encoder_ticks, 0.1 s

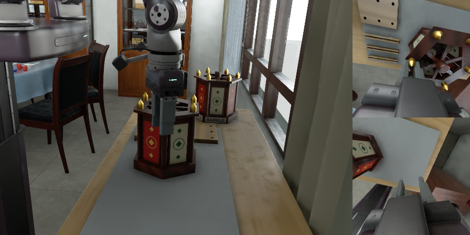R joints 14 34 29 95 1 23 -41, 432 -283 231, 0 0 -100, 44 -90 0, 40. L joints -19 20 55 78 1 27 18, 411 65 219, 0 -1 -100, 1 -100 1, 17. Torso joints 952. Base. Camera 497 -927 471, -5 94 -32, 100 7 4
2210,2430,2374,3127,2055,2308,1582,40,1830,2281,2677,2932,2062,2350,2257,17,952,0,0,2048

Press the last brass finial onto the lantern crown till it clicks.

2210,2430,2374,3127,2055,2308,1582,40,1829,2295,2680,2924,2062,2340,2257,8,952,0,0,2048
